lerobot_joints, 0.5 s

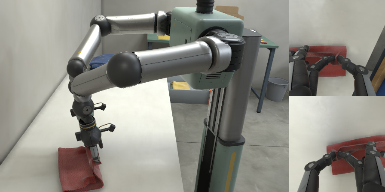R joints 88 17 -116 85 -68 10 70, 489 -102 914, -19 -1 -98, 3 100 -2, 1, tips 0 -11 142, 23 84 143, 0 8 144, -23 77 145. L joints 90 19 -118 90 -65 10 69, 477 101 918, -18 -1 -98, 2 100 -1, 1, tips 0 9 142, 23 -78 145, 0 -10 144, -23 -84 143. Torso joints 859. Base. Camera 548 1070 1625, -23 -88 -41, -97 23 5
{"right_j1.pos": 88.0, "right_j2.pos": 17.4, "right_j3.pos": -116.1, "right_j4.pos": 85.2, "right_j5.pos": -68.1, "right_j6.pos": 10.1, "right_j7.pos": 69.9, "right_grip.pos": 1, "right_thumb_x.pos": 0.0, "right_thumb_y.pos": -10.6, "right_thumb_z.pos": 142.3, "right_index_x.pos": 23.0, "right_index_y.pos": 84.4, "right_index_z.pos": 142.9, "right_middle_x.pos": 0.0, "right_middle_y.pos": 8.2, "right_middle_z.pos": 143.9, "right_ring_x.pos": -23.0, "right_ring_y.pos": 77.3, "right_ring_z.pos": 145.2, "left_j1.pos": 89.9, "left_j2.pos": 19.1, "left_j3.pos": -118.1, "left_j4.pos": 90.1, "left_j5.pos": -64.7, "left_j6.pos": 9.9, "left_j7.pos": 69.4, "left_grip.pos": 1, "left_thumb_x.pos": 0.0, "left_thumb_y.pos": 9.1, "left_thumb_z.pos": 142.5, "left_index_x.pos": 23.0, "left_index_y.pos": -77.6, "left_index_z.pos": 145.3, "left_middle_x.pos": 0.0, "left_middle_y.pos": -10.1, "left_middle_z.pos": 144.1, "left_ring_x.pos": -23.0, "left_ring_y.pos": -84.5, "left_ring_z.pos": 142.9, "t1.pos": 858.8, "forward.pos": 0.0, "left.pos": 0.0, "turn_left.pos": 0.0}

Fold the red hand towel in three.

{"right_j1.pos": 84.7, "right_j2.pos": 6.2, "right_j3.pos": -120.7, "right_j4.pos": 58.7, "right_j5.pos": -69.1, "right_j6.pos": 21.5, "right_j7.pos": 56.9, "right_grip.pos": 0, "right_thumb_x.pos": 0.0, "right_thumb_y.pos": 8.9, "right_thumb_z.pos": 132.1, "right_index_x.pos": 23.0, "right_index_y.pos": 88.8, "right_index_z.pos": 139.8, "right_middle_x.pos": 0.0, "right_middle_y.pos": -23.5, "right_middle_z.pos": 123.9, "right_ring_x.pos": -23.0, "right_ring_y.pos": 78.0, "right_ring_z.pos": 145.3, "left_j1.pos": 87.5, "left_j2.pos": 10.8, "left_j3.pos": -123.0, "left_j4.pos": 67.8, "left_j5.pos": -63.8, "left_j6.pos": 21.3, "left_j7.pos": 57.7, "left_grip.pos": 0, "left_thumb_x.pos": 0.0, "left_thumb_y.pos": -11.4, "left_thumb_z.pos": 131.1, "left_index_x.pos": 23.0, "left_index_y.pos": -77.5, "left_index_z.pos": 145.3, "left_middle_x.pos": 0.0, "left_middle_y.pos": 23.1, "left_middle_z.pos": 123.6, "left_ring_x.pos": -23.0, "left_ring_y.pos": -88.9, "left_ring_z.pos": 139.8, "t1.pos": 858.6, "forward.pos": 0.0, "left.pos": 0.0, "turn_left.pos": 0.0}
